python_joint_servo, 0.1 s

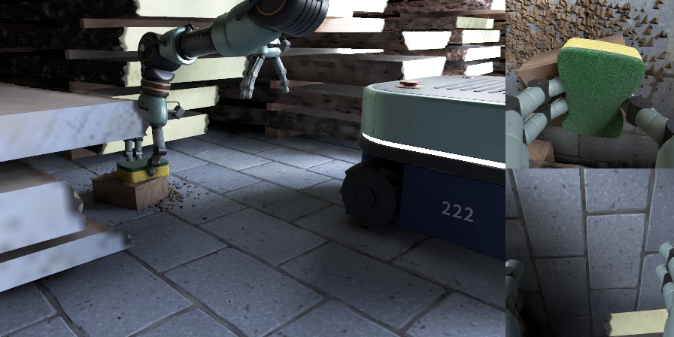R joints 65 -23 8 -10 -74 -67, 621 7 195, 0 0 -100, 0 100 0, 126, tips 0 -75 146, 12 74 147, -12 74 147. L joints 31 13 49 0 -73 -3, 581 410 78, 10 21 -97, -99 -3 -11, 44, tips 0 34 146, 12 -27 147, -12 -27 147. Torso joints 94. Camera -248 843 339, 71 -64 -29, -67 -74 0
right.servo_j([1.131, -0.394, 0.133, -0.172, -1.298, -1.163])
right.gripper.move(0.126)
right.move_thumb(0.000, -0.075, 0.146)
right.move_index(0.012, 0.074, 0.147)
right.move_middle(-0.012, 0.074, 0.147)
left.servo_j([0.535, 0.226, 0.851, -0.005, -1.269, -0.061])
left.gripper.move(0.044)
left.move_thumb(0.000, 0.034, 0.146)
left.move_index(0.012, -0.027, 0.147)
left.move_middle(-0.012, -0.027, 0.147)
torso.move(0.094)

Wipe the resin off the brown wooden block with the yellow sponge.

left.servo_j([0.542, 0.237, 0.832, 0.007, -1.259, -0.070])
left.gripper.move(0.029)
left.move_thumb(0.000, 0.029, 0.145)
left.move_index(0.012, -0.022, 0.146)
left.move_middle(-0.012, -0.023, 0.146)
